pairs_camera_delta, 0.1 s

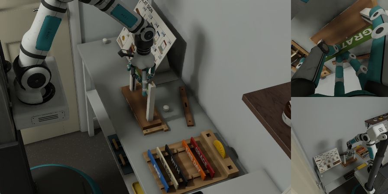R -13 -78 1790, -4 74 67, 92 -24 31, 4, tips 0 -9 146, 89 -29 145, 6 8 146, -6 8 146, -89 -29 145. Base. Camera 1360, 4 -73 -69

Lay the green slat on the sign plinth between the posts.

position x=-3 y=+33 z=+31 rotation rx=+0.1 ry=+0.2 rz=-0.1 grip=-4 thumb thumb_x=+0 thumb_y=+14 thumb_z=-9 index index_x=+0 index_y=+0 index_z=+0 middle middle_x=-10 middle_y=-12 middle_z=-10 ring ring_x=+7 ring_y=-8 ring_z=-6 little little_x=+0 little_y=+0 little_z=+0 | base forward=+0 left=+0 turn_left=+0.0
